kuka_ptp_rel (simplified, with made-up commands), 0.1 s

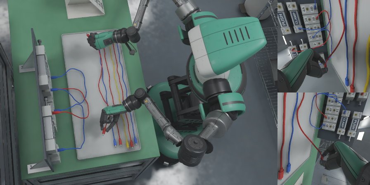R joints 128 61 -108 126 35 -76 20, 586 -255 116, 49 -69 -53, 83 56 3, 0, tips 14 36 125, 16 58 126, 7 45 65, -10 42 58, -21 41 53. L joints 135 37 -123 120 39 -83 45, 588 179 76, 42 73 -54, -88 46 -6, 0, tips 15 -36 124, 16 -59 126, 7 -44 65, -10 -42 58, -22 -41 53. Torso joints 159. Base. Camera 720 570 1592, -19 -33 -93, -97 20 13

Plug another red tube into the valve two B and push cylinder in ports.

R: PTP_REL {A1 1.00, A2 0.29, A3 0.90, A4 -0.32, A5 2.28, A6 3.01, A7 -3.11}
R: GRIP(0.0)
R: SET_thumb({thumb_x 0.9, thumb_y 1.1, thumb_z -1.0})
R: SET_index({index_x 0.3, index_y -1.1, index_z -0.9})
L: PTP_REL {A1 0.37, A2 0.79, A3 -0.15, A4 0.75, A5 -1.57, A6 3.74, A7 -1.30}
